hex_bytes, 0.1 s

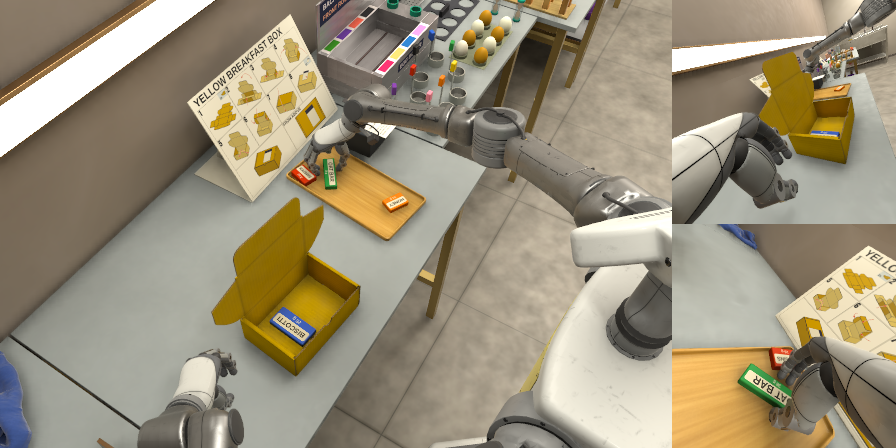R -18 1148 1100, 0 100 0, -100 0 -8, 42, tips 14 22 134, 26 80 135, 7 80 135, -11 44 71. L -194 1032 449, 21 94 26, 15 24 -96, 30, tips 15 -27 134, 25 -73 135, 6 -74 135, -11 -44 71. Base. Camera 1969, 0 78 62, 100 0 0

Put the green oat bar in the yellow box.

80080080080080080097D800800800800800800800800800800800800800800800800800800B53800800800800800800800800800800800800800800800
